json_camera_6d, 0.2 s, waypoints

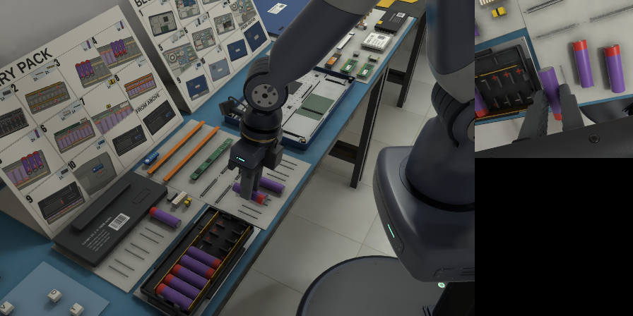R 23 58 857, -11 78 61, 51 -48 71, 17. Camera 687, -1 -74 -68
{"arm": {"position": [0.023, 0.058, 0.857], "rotation": [-0.851, -0.392, 0.350, 0.514, -0.482, 0.710], "gripper": 0.017}}

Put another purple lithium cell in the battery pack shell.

{"arm": {"position": [-0.008, 0.090, 0.823], "rotation": [-0.842, -0.420, 0.339, 0.512, -0.424, 0.747], "gripper": 0.000}}
